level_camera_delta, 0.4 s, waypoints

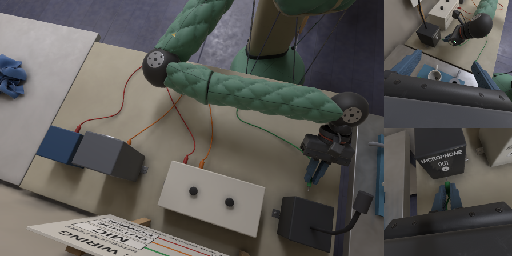R 296 644 59, -21 67 -71, -96 0 28, 11. L 545 432 109, -82 56 -12, -1 20 98, 110. Camera 1529, -7 95 32, 100 7 0

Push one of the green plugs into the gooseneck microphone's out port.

R496510490500500500490 L500500500500500500500
